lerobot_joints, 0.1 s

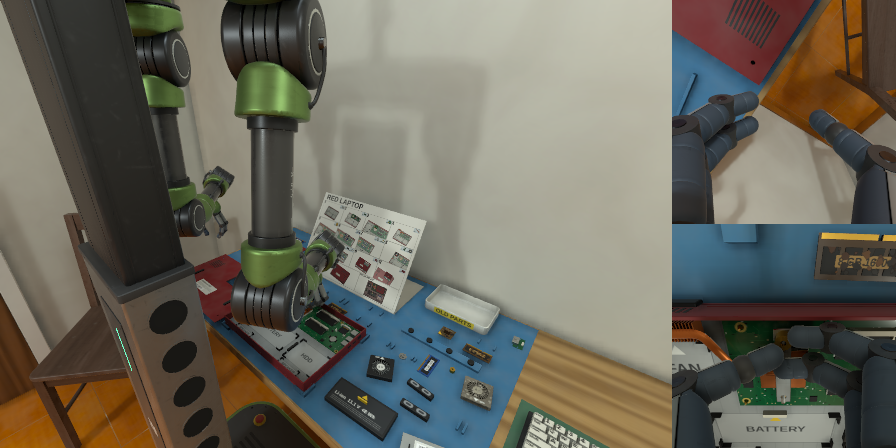R joints -28 -21 102 39 -69 102, 282 -39 24, 0 0 -100, 9 -100 0, 0, tips 0 -9 125, 12 11 131, -12 -1 125. L joints 43 -12 110 -39 -87 -105, 265 488 108, 0 0 -100, -50 87 0, 42, tips 0 30 146, 12 -29 146, -12 -29 147. Torso joints 760. Base. Camera -245 -623 652, 68 61 -41, 67 -74 0
{"right_j1.pos": -28.0, "right_j2.pos": -20.6, "right_j3.pos": 102.1, "right_j4.pos": 39.5, "right_j5.pos": -69.1, "right_j6.pos": 102.5, "right_grip.pos": 0, "right_thumb_x.pos": 0.0, "right_thumb_y.pos": -9.1, "right_thumb_z.pos": 125.4, "right_index_x.pos": 11.5, "right_index_y.pos": 11.4, "right_index_z.pos": 130.7, "right_middle_x.pos": -11.5, "right_middle_y.pos": -1.5, "right_middle_z.pos": 125.1, "left_j1.pos": 43.2, "left_j2.pos": -12.3, "left_j3.pos": 109.7, "left_j4.pos": -38.8, "left_j5.pos": -87.3, "left_j6.pos": -104.8, "left_grip.pos": 33, "left_thumb_x.pos": 0.0, "left_thumb_y.pos": 30.2, "left_thumb_z.pos": 145.5, "left_index_x.pos": 11.5, "left_index_y.pos": -29.0, "left_index_z.pos": 146.5, "left_middle_x.pos": -11.5, "left_middle_y.pos": -28.9, "left_middle_z.pos": 146.6, "t1.pos": 759.5, "forward.pos": 0.0, "left.pos": 0.0, "turn_left.pos": 0.0}

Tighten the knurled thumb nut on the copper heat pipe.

{"right_j1.pos": -29.0, "right_j2.pos": -21.3, "right_j3.pos": 102.6, "right_j4.pos": 38.5, "right_j5.pos": -65.9, "right_j6.pos": 105.9, "right_grip.pos": 0, "right_thumb_x.pos": 0.0, "right_thumb_y.pos": 3.4, "right_thumb_z.pos": 117.4, "right_index_x.pos": 11.5, "right_index_y.pos": -7.2, "right_index_z.pos": 120.1, "right_middle_x.pos": -11.5, "right_middle_y.pos": -7.0, "right_middle_z.pos": 122.4, "left_j1.pos": 43.2, "left_j2.pos": -12.3, "left_j3.pos": 109.7, "left_j4.pos": -38.8, "left_j5.pos": -87.3, "left_j6.pos": -104.8, "left_grip.pos": 33, "left_thumb_x.pos": 0.0, "left_thumb_y.pos": 30.5, "left_thumb_z.pos": 145.4, "left_index_x.pos": 11.5, "left_index_y.pos": -29.6, "left_index_z.pos": 146.6, "left_middle_x.pos": -11.5, "left_middle_y.pos": -29.5, "left_middle_z.pos": 146.7, "t1.pos": 759.5, "forward.pos": 0.0, "left.pos": -0.1, "turn_left.pos": 0.0}
